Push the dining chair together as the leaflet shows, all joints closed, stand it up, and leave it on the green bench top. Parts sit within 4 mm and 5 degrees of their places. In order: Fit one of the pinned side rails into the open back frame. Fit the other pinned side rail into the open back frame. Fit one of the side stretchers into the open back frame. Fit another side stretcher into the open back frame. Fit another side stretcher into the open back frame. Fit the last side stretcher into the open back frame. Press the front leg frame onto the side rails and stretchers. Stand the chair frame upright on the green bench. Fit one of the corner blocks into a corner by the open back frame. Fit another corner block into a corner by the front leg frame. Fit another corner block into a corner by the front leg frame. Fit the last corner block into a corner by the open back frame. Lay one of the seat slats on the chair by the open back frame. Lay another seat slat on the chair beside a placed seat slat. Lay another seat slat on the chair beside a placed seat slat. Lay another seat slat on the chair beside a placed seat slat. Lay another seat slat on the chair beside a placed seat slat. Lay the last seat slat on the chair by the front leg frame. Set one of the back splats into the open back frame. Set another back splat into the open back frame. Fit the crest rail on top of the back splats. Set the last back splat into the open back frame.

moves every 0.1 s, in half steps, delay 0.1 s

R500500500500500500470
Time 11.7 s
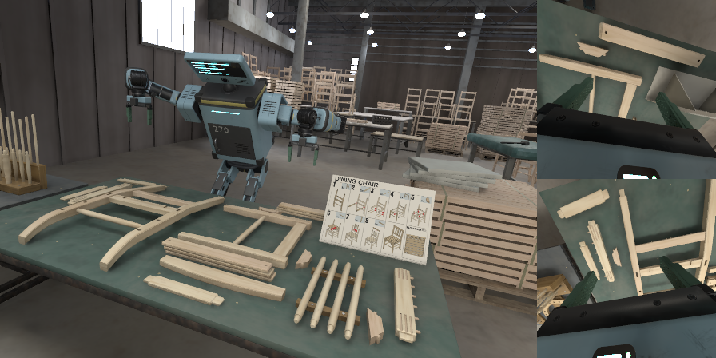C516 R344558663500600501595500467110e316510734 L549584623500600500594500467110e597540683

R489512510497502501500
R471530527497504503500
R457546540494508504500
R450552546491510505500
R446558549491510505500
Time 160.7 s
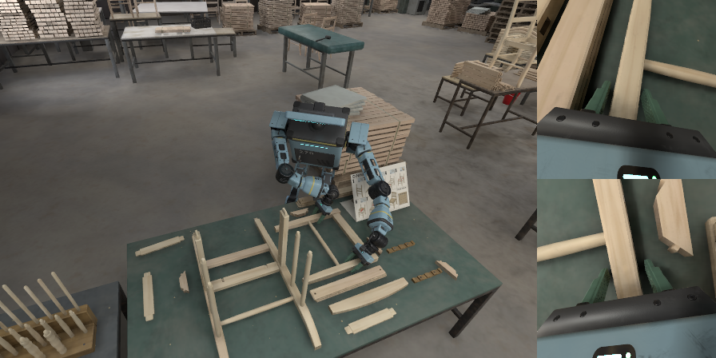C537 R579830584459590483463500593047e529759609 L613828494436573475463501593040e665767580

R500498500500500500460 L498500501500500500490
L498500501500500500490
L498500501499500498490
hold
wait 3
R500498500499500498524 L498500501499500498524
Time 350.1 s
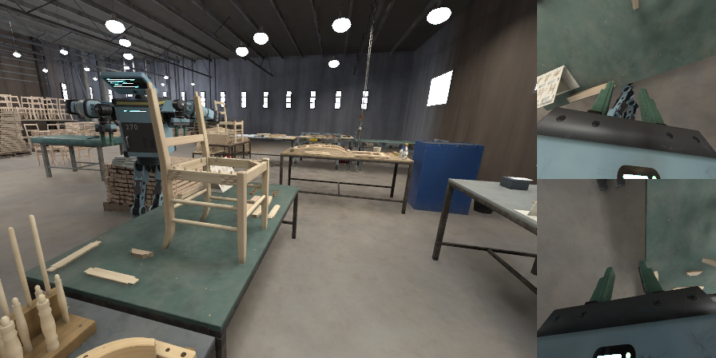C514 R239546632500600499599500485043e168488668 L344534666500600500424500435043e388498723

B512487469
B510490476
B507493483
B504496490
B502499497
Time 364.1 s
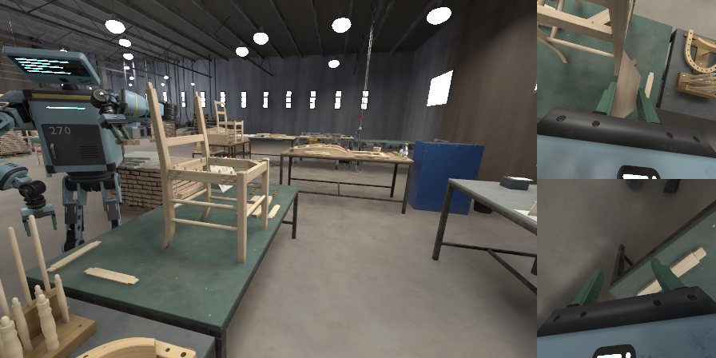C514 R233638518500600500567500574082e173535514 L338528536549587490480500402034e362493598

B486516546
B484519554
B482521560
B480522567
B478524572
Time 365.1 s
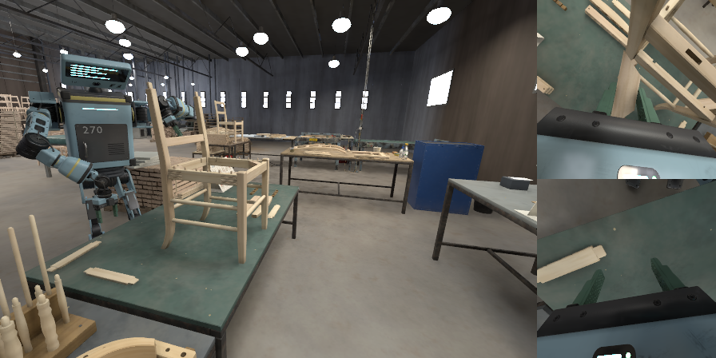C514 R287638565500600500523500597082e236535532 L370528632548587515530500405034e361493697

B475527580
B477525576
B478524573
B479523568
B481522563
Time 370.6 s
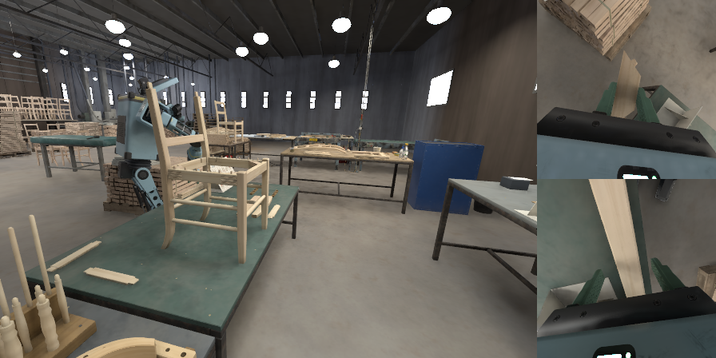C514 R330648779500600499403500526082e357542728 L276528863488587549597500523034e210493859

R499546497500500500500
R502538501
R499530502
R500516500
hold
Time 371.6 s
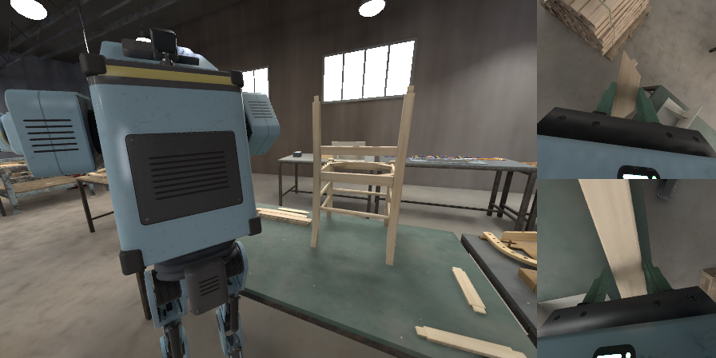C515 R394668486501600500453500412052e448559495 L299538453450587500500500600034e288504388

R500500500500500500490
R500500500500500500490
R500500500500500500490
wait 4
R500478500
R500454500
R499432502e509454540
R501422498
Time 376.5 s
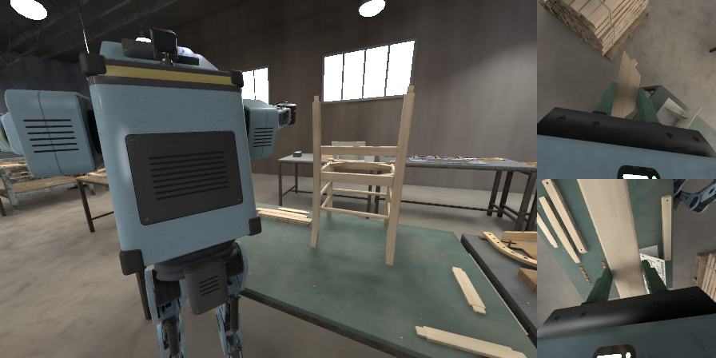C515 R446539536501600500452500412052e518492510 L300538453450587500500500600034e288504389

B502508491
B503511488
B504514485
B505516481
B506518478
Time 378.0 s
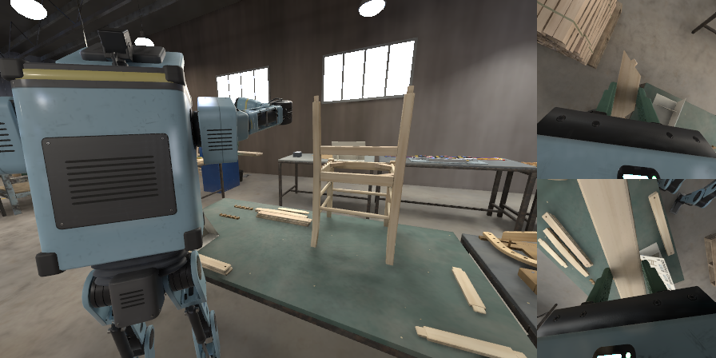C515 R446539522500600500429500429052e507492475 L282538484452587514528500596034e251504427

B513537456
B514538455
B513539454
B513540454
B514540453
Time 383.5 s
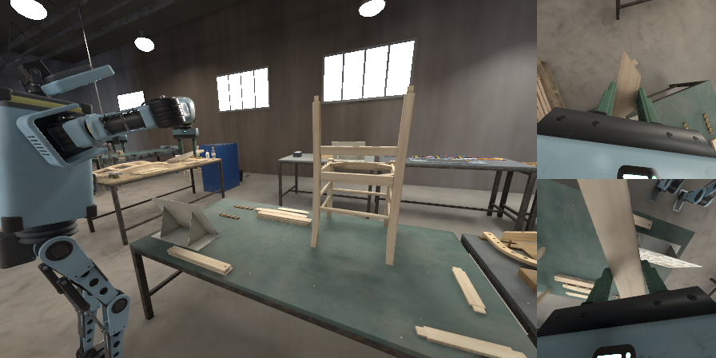C515 R389539512500600499400500496052e402492438 L243538595474587543586500551034e180504573

B498534504
B498534504
B497532504
B497530504
B498525503
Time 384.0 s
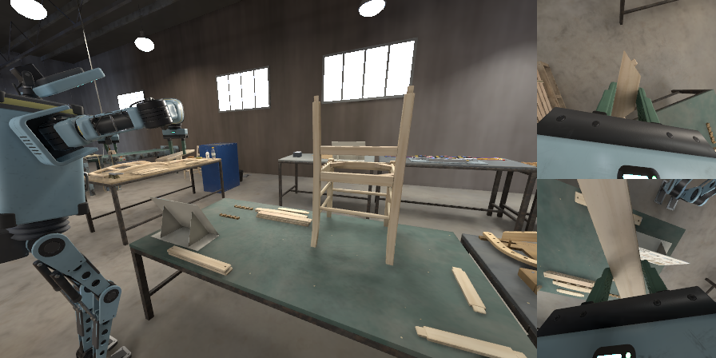C515 R372539522500600499400500494052e386492448 L225539603474587542585500553034e162504579

B499520503
B499513502
B500507501
B500504500
B500506500
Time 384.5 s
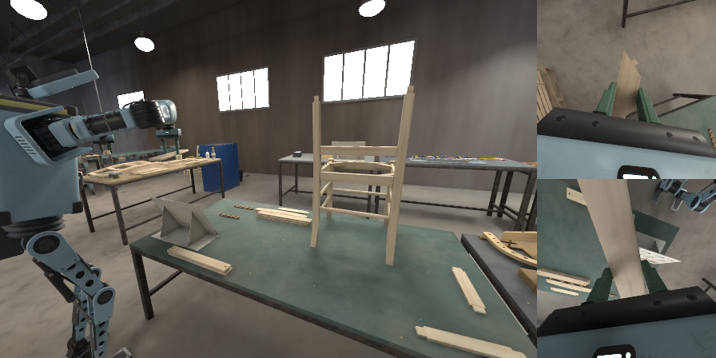C515 R364539526500600499400500494052e380492451 L217539606474587542585500553034e155504581

B500513500
B500520500
B500526500
B500530500
B500533500
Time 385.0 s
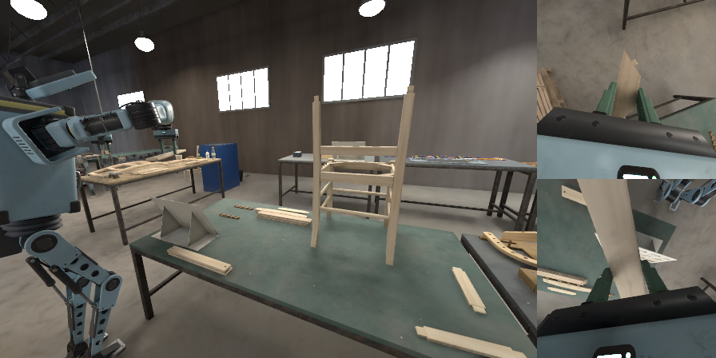C515 R356539530500600499400500494052e371493456 L209538610473587542585500553034e146504586

B500534500
B500535500
B500535500
B500533500
B500530500
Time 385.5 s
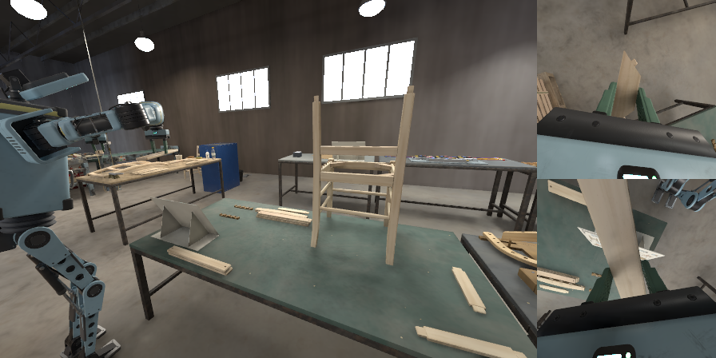C515 R340539539500600499400500494052e355492465 L192538619474587542585500553034e130504595

B500525500
B500520500
B500514500
B500508500
B500504500
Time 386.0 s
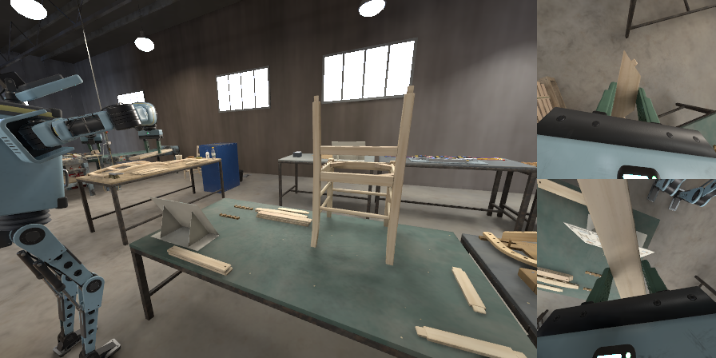C515 R329539544500600499400500494052e346492470 L182539624474587542585500553034e121504600

B502504500
B504508500
B507514500
B509520500
B511525500
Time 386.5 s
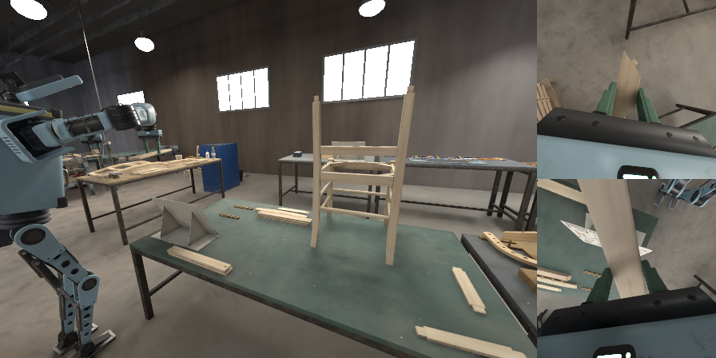C515 R327539548500600500400500494052e342493475 L180538628473587543585500553034e117504605

B512528501
B514531501
B515534500
B516536500
B517537501
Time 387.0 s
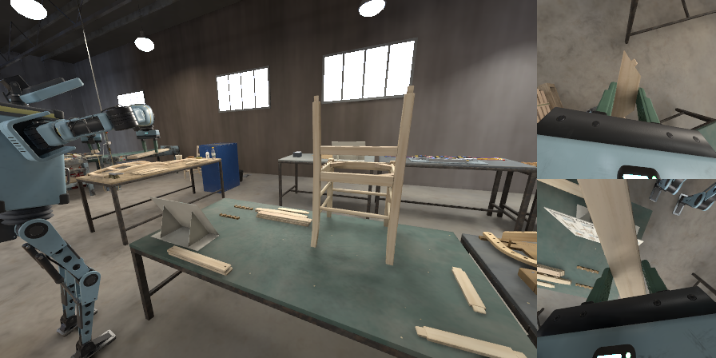C515 R316539562500600499400500494052e331493490 L168538642473587542585500553034e105504619

B517537501
B516537500
B516536500
B515534501
B514532501
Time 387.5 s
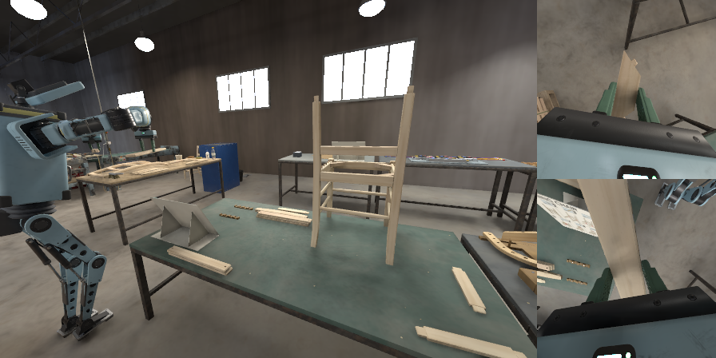C515 R302539580500600499400500493052e318492507 L154538659473587542585500553034e092504636

B513528500
B512524500
B510521500
B507516500
B505511500
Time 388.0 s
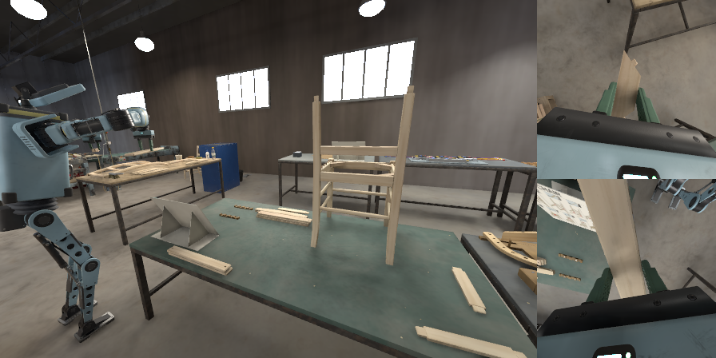C515 R293539592500600499400500493052e309492518 L145539671473587542584500554034e084504647

B502506501
B501502500
B503501499
B507501498
B511503497
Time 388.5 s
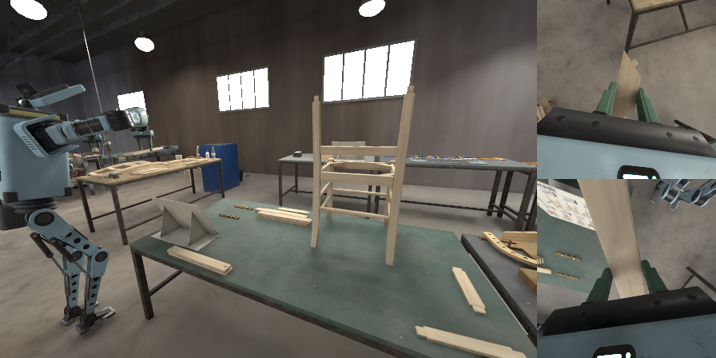C515 R292539594500600500400500493052e308492520 L144538673473587542585500553034e083504649

B514505496
B518506494
B521506493
B525507492
B528508491
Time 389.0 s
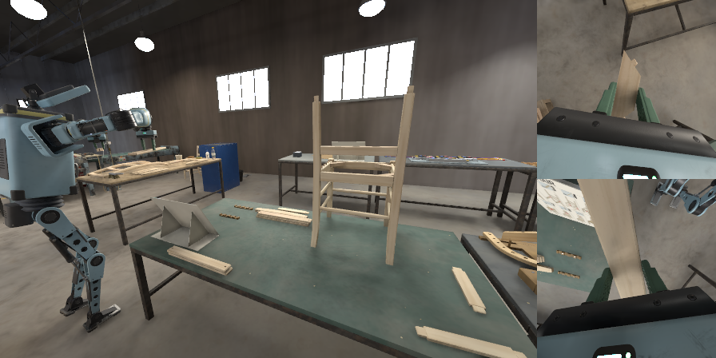C515 R294539601500600499400500495052e310492527 L148538683474587543586500552034e088504662

B531509490
B535510489
B538511489
B541512488
B544513486
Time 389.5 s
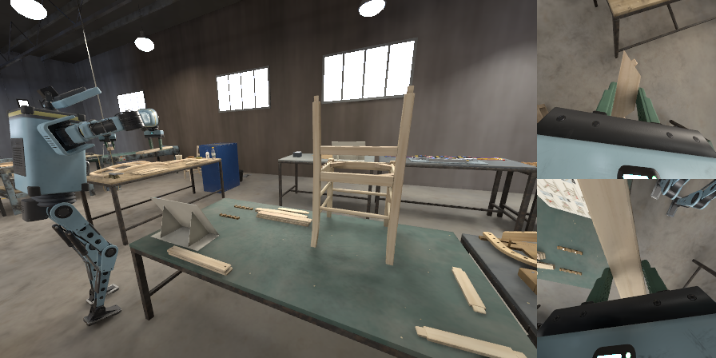C515 R301539615500600499400500499052e314492541 L158538703476587544588500548034e097504684

B547514485
B550514485
B552514484
B555515483
B556516482
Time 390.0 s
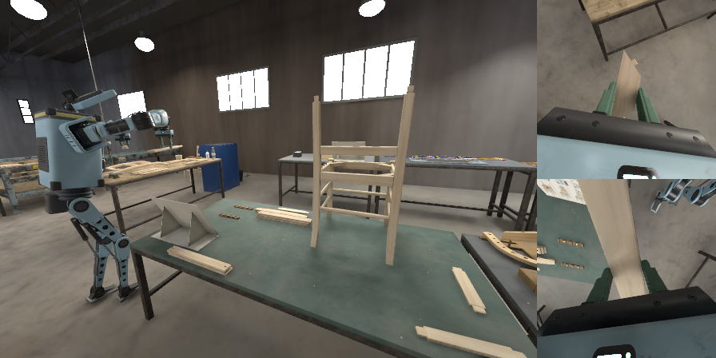C515 R311539634500600499400500505052e320493560 L174538730479587545590500543034e112504716

B559517481
B562518481
B564518480
B566518480
B568519479
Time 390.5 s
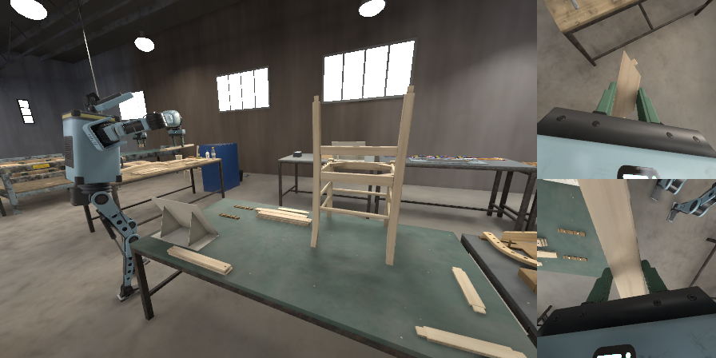C515 R325539657500600499401500512052e329493583 L195538763482587546593500537034e133504753

B569520479
B570520478
B571520478
B572519478
B573520477
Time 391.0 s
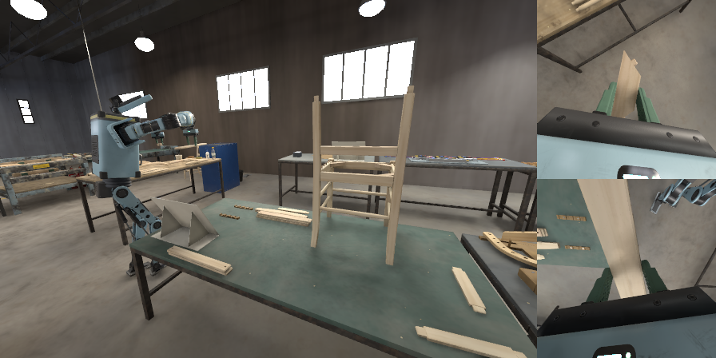C515 R343539682500600499402500520052e341493608 L222539798486587548596500529034e159504794

B574520477
B574521477
B574521477
B574521477
B574520477
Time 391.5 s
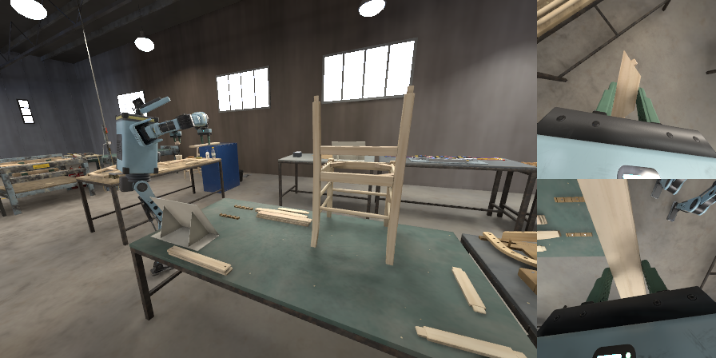C515 R365539707500600499404500529052e356493633 L254539833490587549598500521034e191504834

B575520477
B573520477
B573521477
B572520477
B571520478
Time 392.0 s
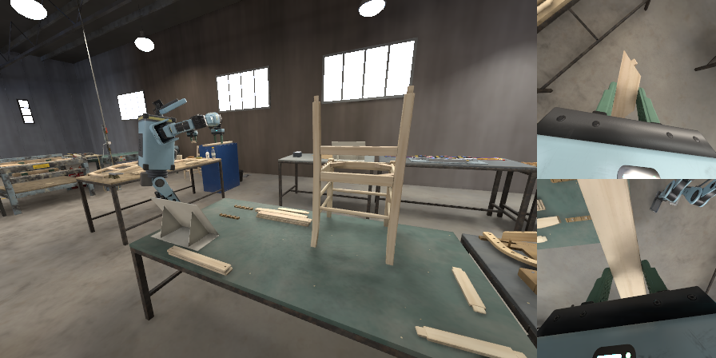C515 R388539729500600499407500537052e373492657 L289538864494587550599500512034e226504871

B570520478
B569519479
B567518479
B567519479
B564518480
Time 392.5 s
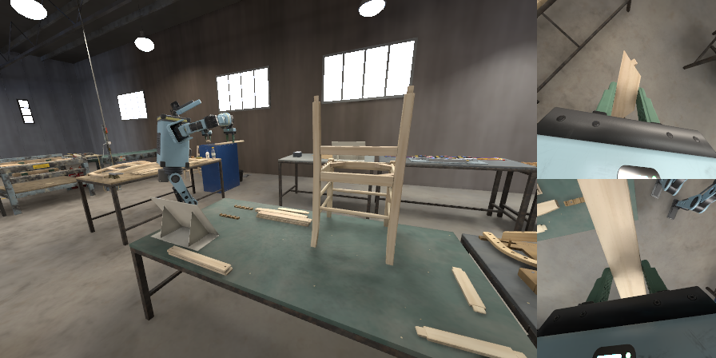C515 R412539749500600499410500544052e390492677 L323538891498587550600500504034e262504903

B562517481
B560517482
B557517482
B555516483
B553515483
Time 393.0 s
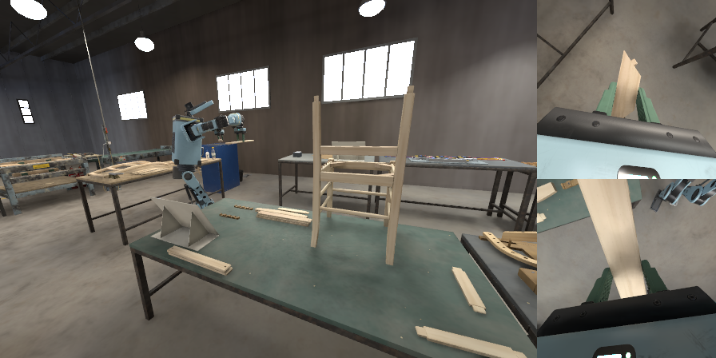C515 R433539764500600499414500550052e407493694 L355538913501587550600500497034e294504928

B550514484
B548514485
B545513486
B542512487
B539511488
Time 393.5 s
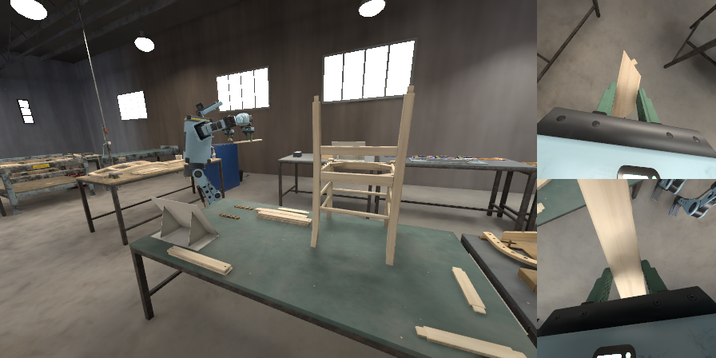C515 R451539775500600499417500555052e421493707 L382539928504587550600500491034e321504946

B535510489
B532509490
B529508491
B525508492
B522507493
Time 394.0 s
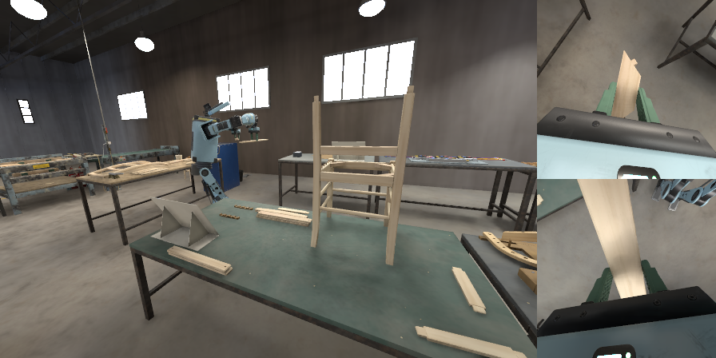C515 R464539782500600499419500558052e430492714 L401538937506587549599500487034e339504958

B518505495
B515504496
B511503497
B508503497
hold
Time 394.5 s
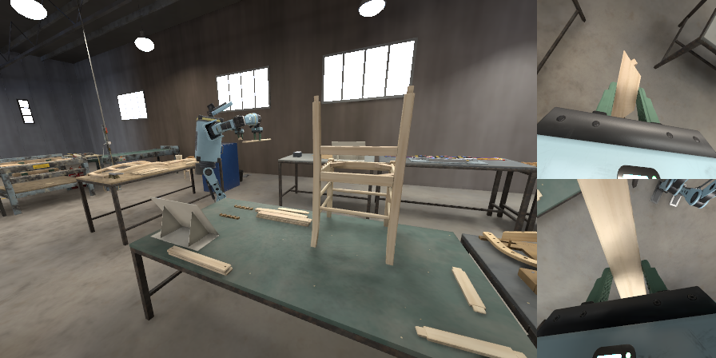C515 R471539785500600499420500560052e435492718 L410539942507587549599500486034e347504962

B502501499
B502501497
B503502493
B505504489
B507506485
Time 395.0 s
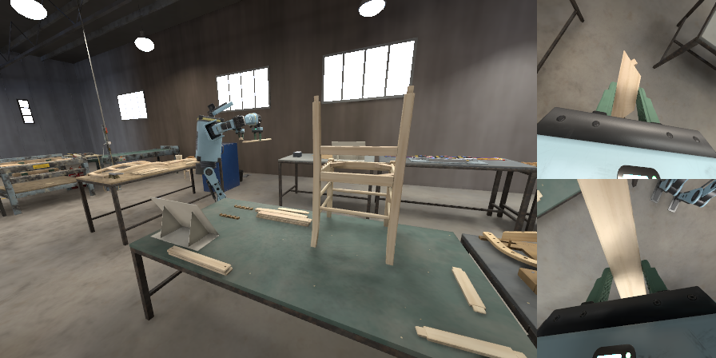C515 R471539784500600500421500561052e434493717 L412538942508587549599500484034e351504964

B508507482
B510508478
B512510474
B514511471
B515512467
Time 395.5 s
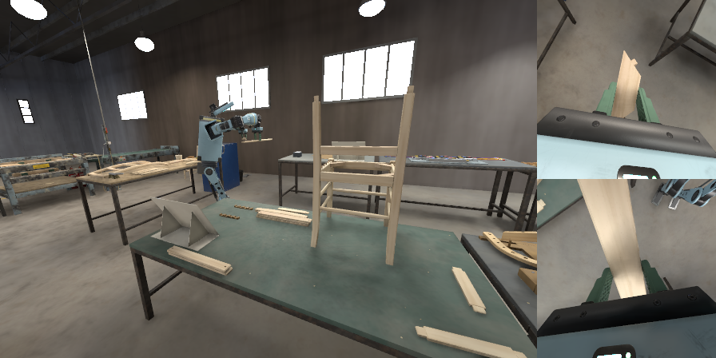C515 R470539780500600500426500567052e428493716 L425538942512587549597500476034e367504969

B516513464
B518515460
B520516457
B522517454
B523518451
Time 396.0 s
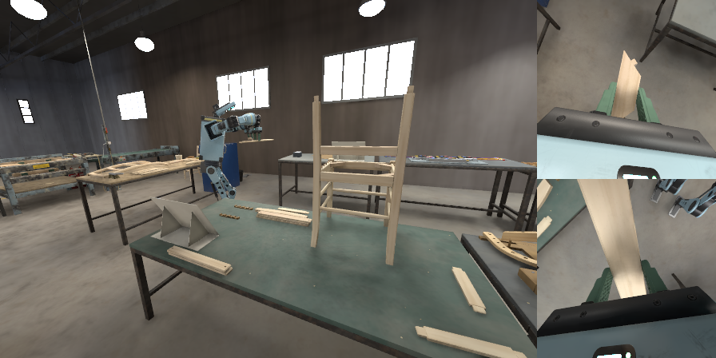C515 R469539773500600500437500577052e417493716 L448538939519587546593500462034e396504975

B524519448
B526520444
B528521441
B529522439
B530523436
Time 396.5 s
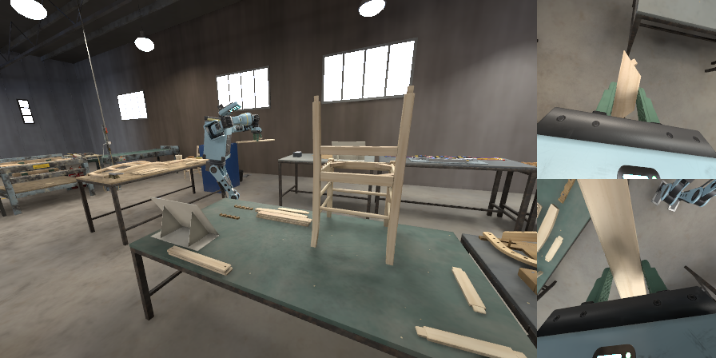C515 R466539762500600500454500589052e403493717 L479538930528587541583500444034e436504975

B531523434
B533524430
B534525429
B535526427
B535526425
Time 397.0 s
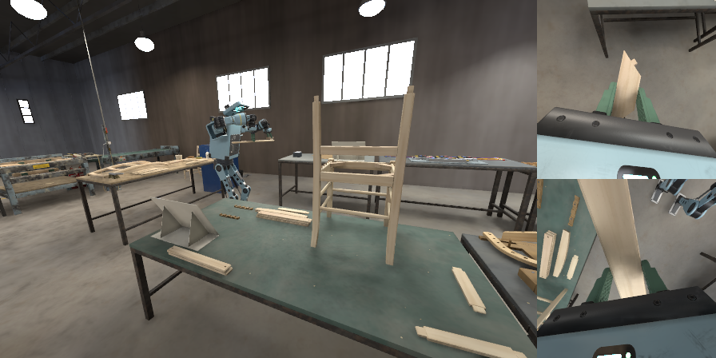C515 R459539751500600500478500598052e386493723 L514538909537587533566500425034e485504964

B537527422
B538528420
B538528419
B539529417
B540529417
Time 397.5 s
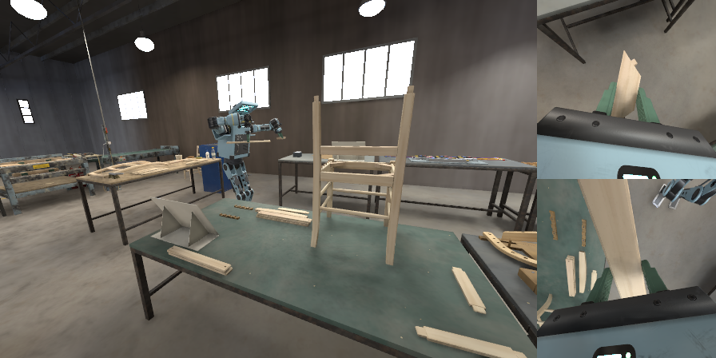C515 R447539740499600500507500600052e369493735 L546538875545587521541500409034e535504935

B541530416
B541530414
B541530413
B542530411
B542530412
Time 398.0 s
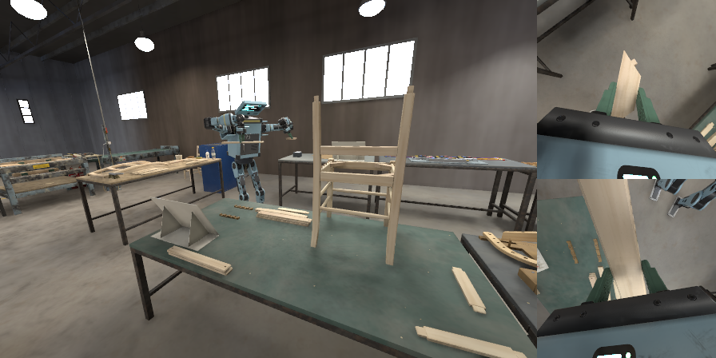C515 R432539733499600500539500592052e356493753 L569538830550587505510500401034e577504890

B542531412
B542531412
B543531411
B543530411
B542530411
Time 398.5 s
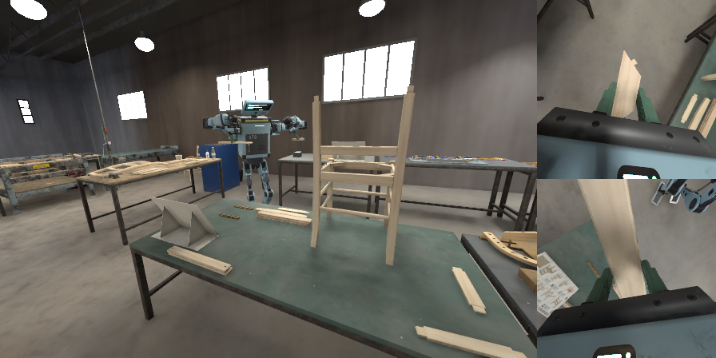C515 R414539731500600500567500574052e350493775 L576538778548587488477500403034e603504831

B542530413
B542531413
B542531412
B541530414
B541529415
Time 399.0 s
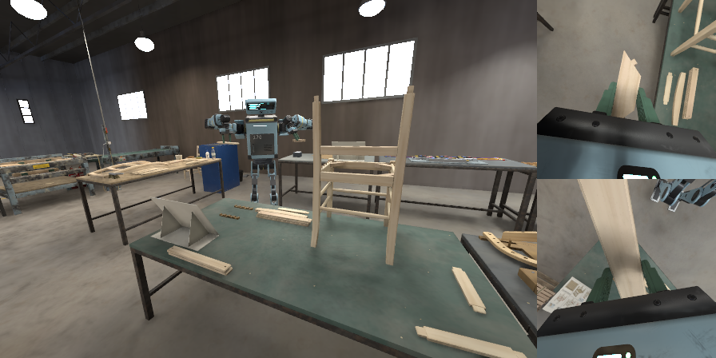C515 R398539735500600500587500549052e351493797 L565538726542587473447500415034e609504769

B540529415
B539529417
B539529418
B538528420
B537527421
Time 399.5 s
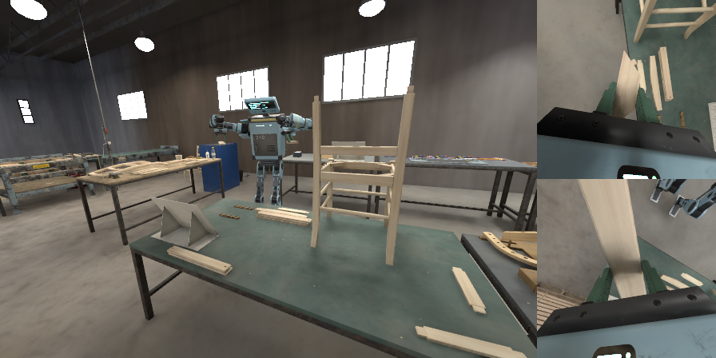C515 R383539744500600500598500519052e358493817 L540538684532587462423500436034e595504711

B536526424
B536526425
B534526428
B533525430
B532524433
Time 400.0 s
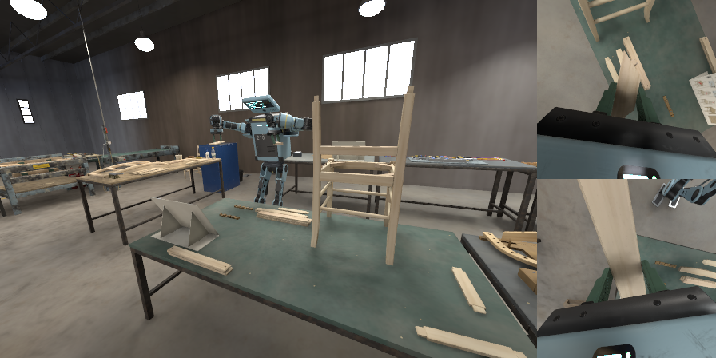C515 R373539755500600501600500491052e369493833 L507538654520587454408500460034e568504665

B530523435
B529522438
B528521440
B527521443
B525520446
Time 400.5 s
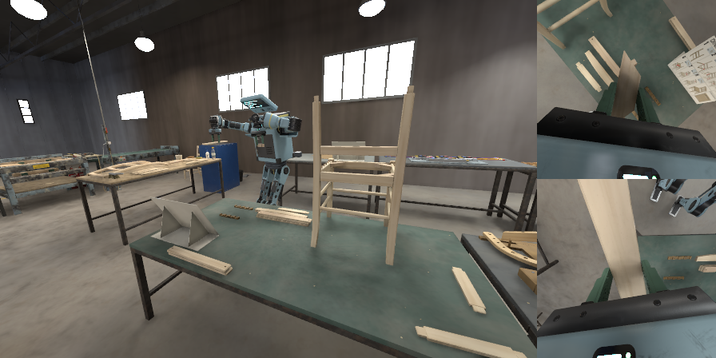C515 R368539766500600501595500468052e382493842 L474538637509587451402500483034e537504634

B524518449
B522517452
B521516455
B519515459
B517514463
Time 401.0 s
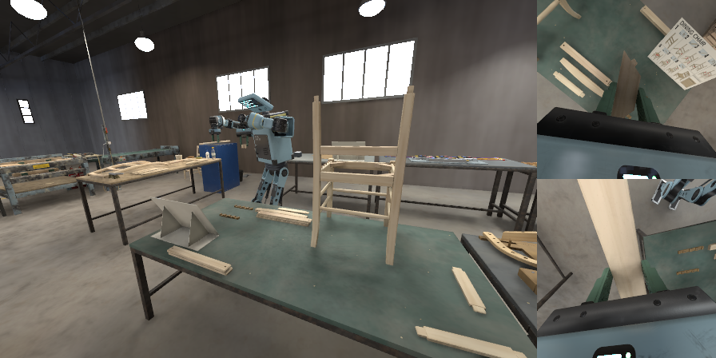C515 R365539776500600501588500452052e392493848 L446538629500587450400500501034e509504616

B515513466
B514511469
B513510472
B511509476
B509508480
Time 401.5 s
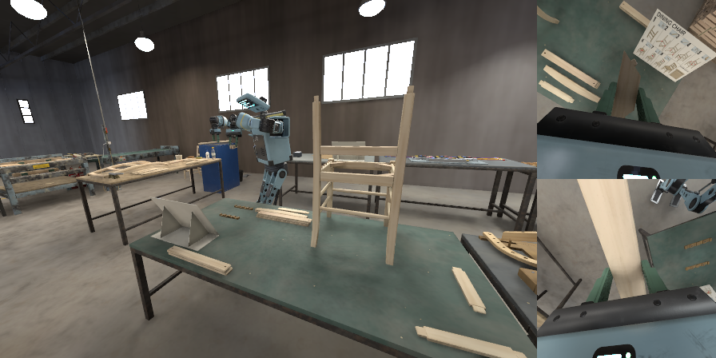C515 R364539782500600501581500442052e400493850 L428538627494587450401500512034e489504606

B507506484
B506505488
B504503492
B502502495
hold
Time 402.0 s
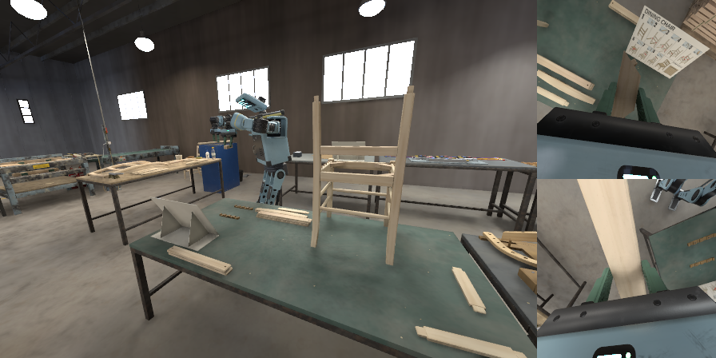C515 R364539784500600501578500438052e402493851 L420539626491587451402500517034e482504603

hold
hold
hold
hold
L504504470501504502500e532490490
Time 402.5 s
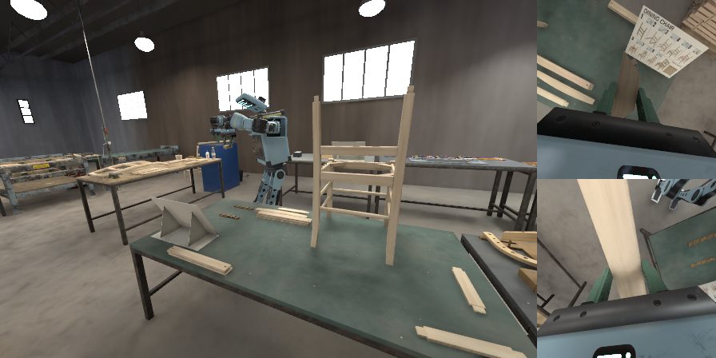C515 R364539784500600501578500438052e402492851 L420538626491587451402500517034e482504603

L511510441503508503500e563490482
L512514422503512503500e576500480
L509520417501514504500
L508528413501514502500
L507528408501514502500
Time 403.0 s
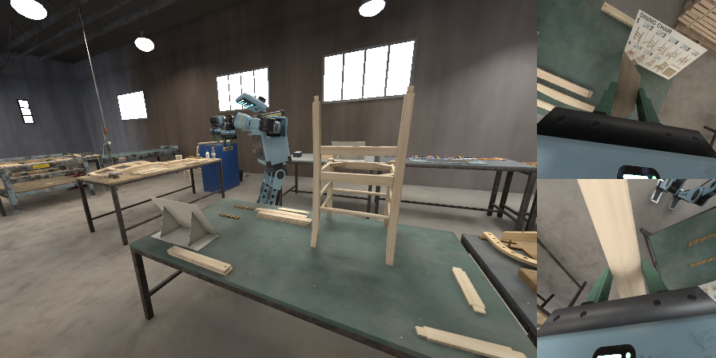C515 R365539784500600501578500438052e402493851 L422543609485587454404497526034e500505599

L505530408500514500500
L505532410498512499500
L502534413498512499500
L502532418499512498500
L503528424497512497500
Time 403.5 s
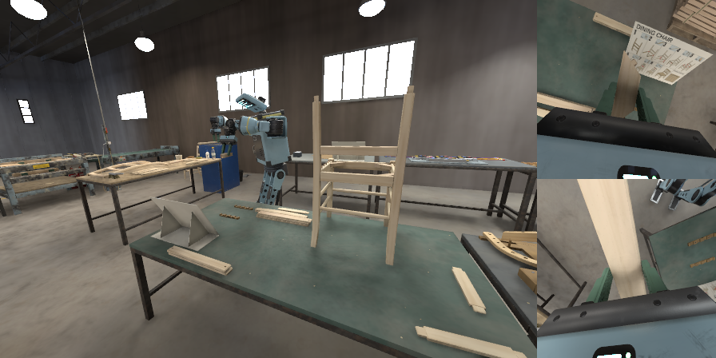C515 R365539784500600501578500438052e402493851 L423551585480587456408498538034e510508598

L504524435497510497500
L503516461
hold
L500500500
hold
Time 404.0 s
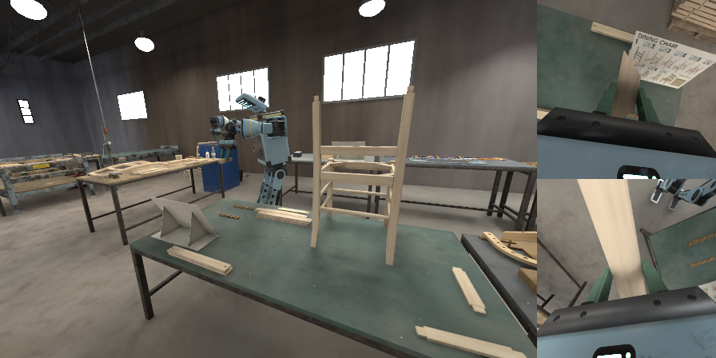C515 R364539784500600501578500438052e402493851 L423555574479587456410500543034e512509598

hold
hold
hold
L499500502
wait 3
B498500504
B492500516
B484499533
